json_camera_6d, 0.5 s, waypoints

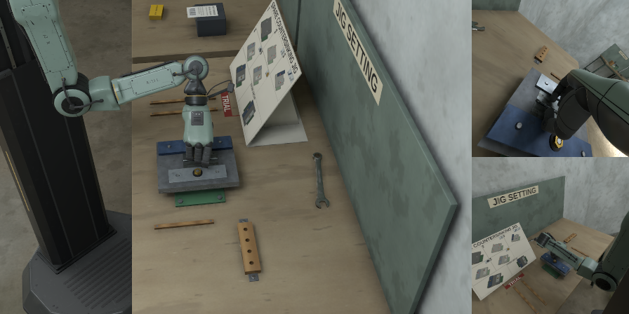R -90 8 1667, -2 74 68, 4 68 -74, 7, tips 22 37 128, 24 76 131, 8 52 89, -13 49 80. Base. Camera 1223, 0 -72 -70
{"arm": {"position": [-0.090, 0.008, 1.667], "rotation": [0.999, -0.009, 0.040, 0.035, 0.676, -0.736], "gripper": 0.007, "thumb": [0.022, 0.037, 0.128], "index": [0.024, 0.076, 0.131], "middle": [0.008, 0.052, 0.089], "ring": [-0.013, 0.049, 0.080]}, "base": [0.000, 0.000, 0.000]}

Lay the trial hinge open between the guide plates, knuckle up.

{"arm": {"position": [-0.097, -0.016, 1.642], "rotation": [0.997, -0.034, 0.070, 0.075, 0.681, -0.729], "gripper": 0.009, "thumb": [0.022, 0.035, 0.129], "index": [0.024, 0.078, 0.131], "middle": [0.008, 0.052, 0.089], "ring": [-0.013, 0.049, 0.079]}, "base": [0.000, 0.000, 0.000]}
